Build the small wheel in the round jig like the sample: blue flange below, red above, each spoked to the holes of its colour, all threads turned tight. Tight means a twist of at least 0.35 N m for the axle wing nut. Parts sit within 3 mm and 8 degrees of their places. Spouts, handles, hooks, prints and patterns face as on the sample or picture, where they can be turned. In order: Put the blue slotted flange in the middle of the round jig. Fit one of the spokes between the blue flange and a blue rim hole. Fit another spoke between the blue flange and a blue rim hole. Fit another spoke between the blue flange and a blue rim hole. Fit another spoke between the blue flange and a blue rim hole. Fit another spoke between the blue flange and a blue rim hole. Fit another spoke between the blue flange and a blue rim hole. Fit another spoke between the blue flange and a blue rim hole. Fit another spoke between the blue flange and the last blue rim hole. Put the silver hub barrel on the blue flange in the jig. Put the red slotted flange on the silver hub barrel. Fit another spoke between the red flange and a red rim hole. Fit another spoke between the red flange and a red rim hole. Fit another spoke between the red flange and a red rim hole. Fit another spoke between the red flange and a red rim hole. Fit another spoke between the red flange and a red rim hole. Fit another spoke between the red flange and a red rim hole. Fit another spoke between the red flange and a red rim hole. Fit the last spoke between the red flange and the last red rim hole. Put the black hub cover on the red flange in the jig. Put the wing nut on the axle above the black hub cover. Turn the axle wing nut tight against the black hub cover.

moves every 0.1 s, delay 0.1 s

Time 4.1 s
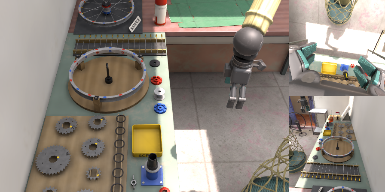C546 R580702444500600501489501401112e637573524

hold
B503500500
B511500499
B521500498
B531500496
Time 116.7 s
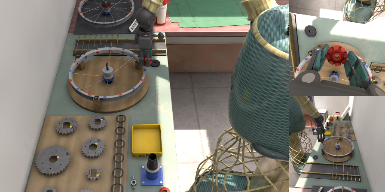C546 R499744547500600501485501401058e562591584

R444496496500508501500e474516493
R445496496500508501500e473516491
R447497496500508501500e473516489
R450499496500507501500e474517488
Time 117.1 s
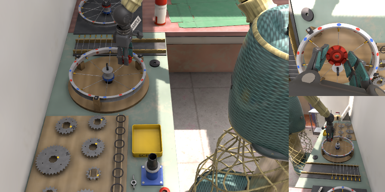C546 R475742546501600501473501404058e551598582

R460502497500506501500e478515490
R471504497500504501500e483512492
R484505499500502501500e489508495
R494504500500501501500e495504497
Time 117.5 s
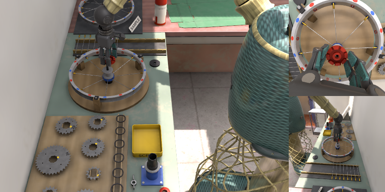C546 R456743544501600500465501406058e540605577

R499502500e499501499
hold
hold
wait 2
R500501499
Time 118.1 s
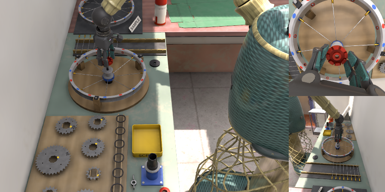C546 R455743544500600500464500407058e540606577

R500503499
R500504499501500500500
R500505499
R500505499
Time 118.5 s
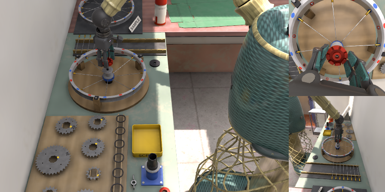C546 R455745544500600501464501407058e539606576

R500505500
R500505500
R500505500
R500505499
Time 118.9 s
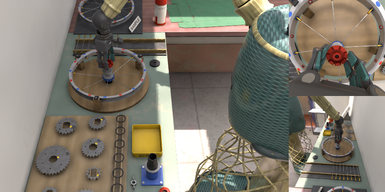C546 R455748544500600501464501407058e537607576

R500505499
R500505499
R500506500e498504504
R501506500
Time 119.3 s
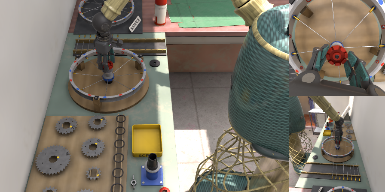C546 R455750544500600501464501407058e537608575

R501505500
R500505500
R500505499
R500505499
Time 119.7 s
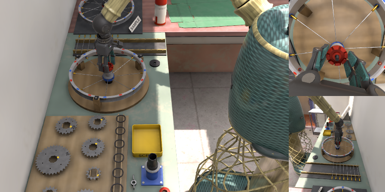C546 R455753544500600501464501407058e535610576

R500505500
R500505500
R500505499
R500504499
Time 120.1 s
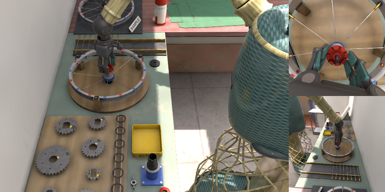C546 R455755544500600501464501407058e534611575

hold
hold
R501500500500500500517
hold
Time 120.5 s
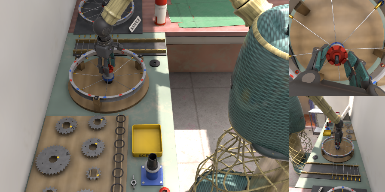C546 R455755544500600501464501407058e534611575

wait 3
R500500500
hold
hold
R500499499
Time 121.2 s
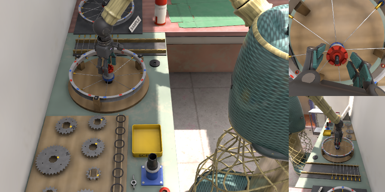C546 R455756544500600501464501407075e534612575

R500495499
R500490500500500500497
R500482504500502500500
R501475508500504500496
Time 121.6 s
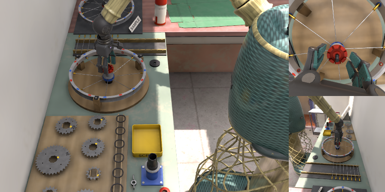C546 R455751544500600501463501407072e536609576

R502474517500508500500e518487510
R503479525500513500493e517490513
R503490534500517500500e514494513
R503501540500520500493
